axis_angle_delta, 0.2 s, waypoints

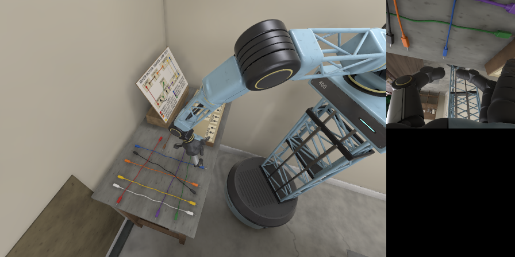R 606 -86 879, -40 19 -90, -37 -93 -3, 22, tips 0 -24 158, 30 123 159, 0 21 160, -30 123 159. Base. Camera 820 333 1732, -20 -58 -79, -96 26 6

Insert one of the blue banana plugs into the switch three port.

position: 0.5 1.2 -1.7; rotation: -0.48 0.23 -0.85 7.3; thumb: 0.0 0.0 0.0; index: 0.0 0.3 -0.2; middle: 0.0 0.0 0.0; ring: 0.0 0.3 -0.2
base: 0.0 0.0 0.0
